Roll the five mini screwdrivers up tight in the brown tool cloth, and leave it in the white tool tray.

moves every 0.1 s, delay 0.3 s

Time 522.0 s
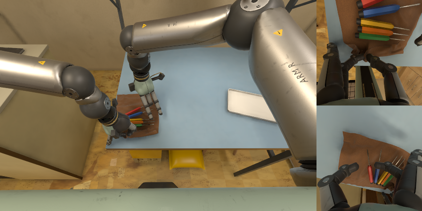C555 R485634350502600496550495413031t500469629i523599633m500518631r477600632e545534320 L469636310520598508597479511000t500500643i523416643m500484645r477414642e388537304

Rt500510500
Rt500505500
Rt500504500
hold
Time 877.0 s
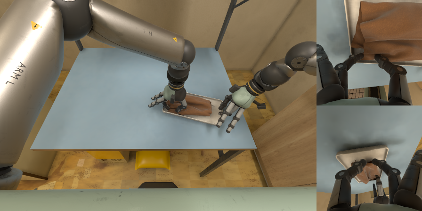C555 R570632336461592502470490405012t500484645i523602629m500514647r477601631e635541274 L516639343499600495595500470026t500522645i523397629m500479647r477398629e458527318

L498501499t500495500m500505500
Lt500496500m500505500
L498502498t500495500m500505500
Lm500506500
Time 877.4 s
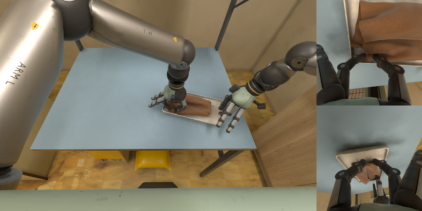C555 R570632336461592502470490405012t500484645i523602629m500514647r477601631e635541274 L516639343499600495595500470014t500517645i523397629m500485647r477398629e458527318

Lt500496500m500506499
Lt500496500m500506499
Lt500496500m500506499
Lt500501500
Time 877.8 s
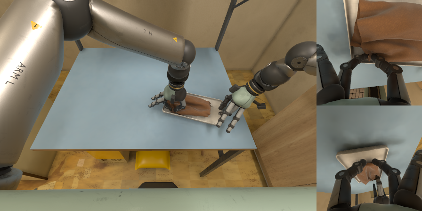C555 R570632336461592502470490405012t500484645i523602629m500514647r477601631e635541274 L516639342499600495595500470006t500513645i523397629m500490647r477398629e458526318

Lm500507499
L498502499t500496499m500507497
Lt500486494i500503502m500521488r500504503
Lt500476488i500506505m500533477r500506505
Lt500473485i500506505m500538472r500506505
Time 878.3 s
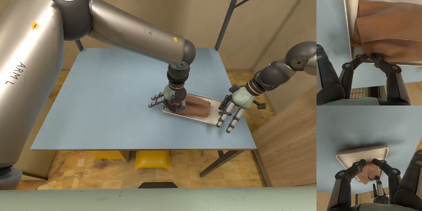C555 R570632336461592502470490405012t500484645i523602629m500514647r477601631e635541274 L516639343499600495595500470001t500512645i523397629m500494648r477398629e458526318

L498501499i500506505m500538472r500506505
Li500506505r500506505
Li500507505r500507505
Li500507505r500507504
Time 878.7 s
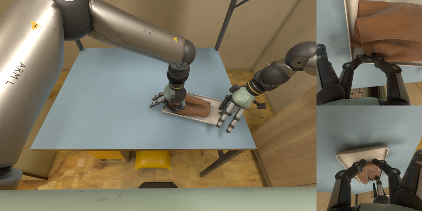C555 R570632336461592502470490405012t500484645i523602629m500514647r477601631e635541274 L516639343498600495595500470000t500511645i523402633m500494647r477402633e458526318

L499498499r500507504
L499497499i500505503r500507504
L499495499r500507504
L500493499r500507504
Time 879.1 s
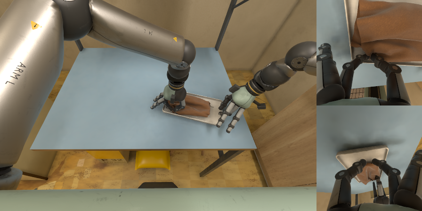C555 R570632336461592502470490405012t500484645i523602629m500514647r477601631e635541273 L516639343498600495595500470000t500511645i523409639m500494647r477410639e458526318

L500491500i500503502r500507503
L501489500i500503502
L502487501
L502487501i500501500
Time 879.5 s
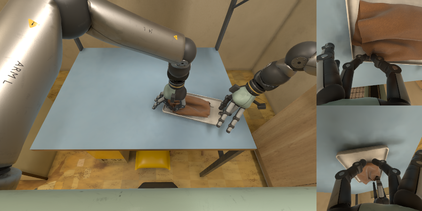C555 R570632336461592502470490405012t500484645i523602629m500514647r477601631e635541273 L516637342498600495595500470000t500511645i523414642m500494647r477418643e458525317

L503487501i500499499
L504487502i500499499
L504486502i500502501
L503487501
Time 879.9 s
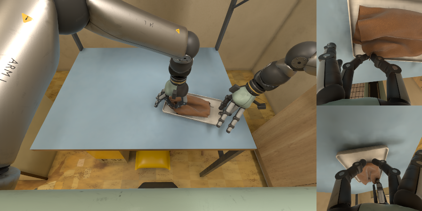C555 R570632336461592502470490405012t500484645i523602629m500514647r477601631e635541273 L517632343498600495595500470000t500511645i523417643m500494647r477423645e459522316

L503487501
L503487502i500502501
L502489502
L500494500
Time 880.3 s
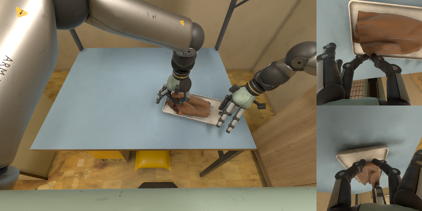C555 R570632336461592502470490405012t500484645i523602629m500514647r477601631e635541273 L519627344498600495595500470000t500511645i523418643m500494647r477423645e460520315

Li500501500
hold
Li500501500
Li500502501
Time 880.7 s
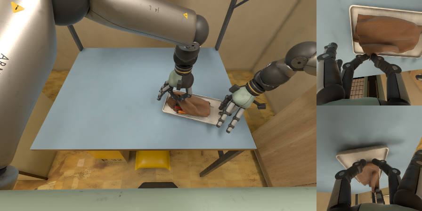C555 R570632336461592502470490405012t500484645i523602629m500514647r477601631e635541273 L520623345498600495595500470000t500511645i523419644m500494647r477423645e461518314

L500496499499500499500
L502491499499500498500
L502488500499500497500
L502487500499500497500
L502487500500500497500
L502488500500500497500
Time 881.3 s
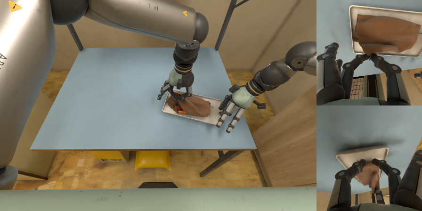C555 R569632336461592502470490405012t500484645i523602629m500514647r477601631e635541273 L521621345499600494595499470000t500511645i523422645m500494647r477423645e460517314

L502488500499500497500
L502488500499500497500
L502488499499499498500
L502488499499499498500
